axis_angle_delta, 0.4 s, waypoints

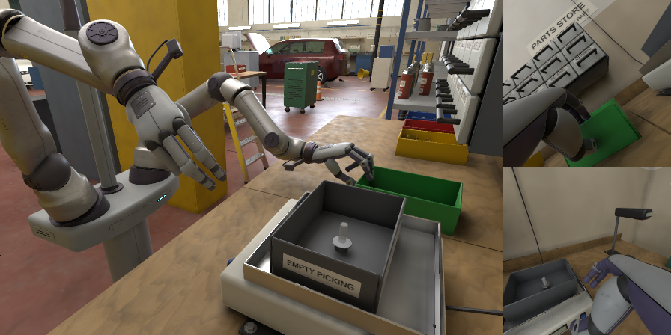R 611 -282 219, 45 36 -82, 63 -78 0, 70, tips 16 8 136, 26 94 138, 6 95 138, -11 31 88. L 816 135 53, 77 -6 -64, -64 5 -77, 25, tips 16 -31 137, 24 -72 138, 5 -72 138, -11 -30 88. Camera 853 -633 391, -40 83 -39, 90 43 -2

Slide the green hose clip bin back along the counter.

right position: 0.0 0.0 0.0; rotation: 0.93 -0.29 0.24 0.2; gripper: 7.0; thumb: 0.0 0.0 0.0; index: 0.0 0.0 0.0; middle: 0.0 0.0 0.0; ring: 0.0 0.0 0.0
left position: 0.0 0.0 0.8; gripper: 2.9; thumb: 0.0 0.2 0.0; index: 0.0 -0.1 0.0; middle: 0.0 -0.2 0.0; ring: 0.0 0.0 0.0
